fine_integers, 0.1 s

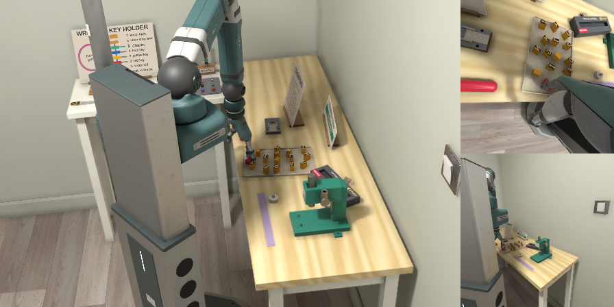R 382 192 62, -15 58 -80, 19 -78 -60, 87, tips 14 35 124, 23 121 117, 4 153 102. Base. Camera -763 -1200 1275, 52 64 -57, 74 -67 -7
38234,19160,6166,-24812,-3022,1043,8691,1423,3516,12426,2321,12067,11715,413,15346,10192,0,0,0

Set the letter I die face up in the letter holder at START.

40712,19302,6251,-24948,1028,-310,8727,1420,3487,12427,2333,12241,11622,412,15343,10195,17,0,0
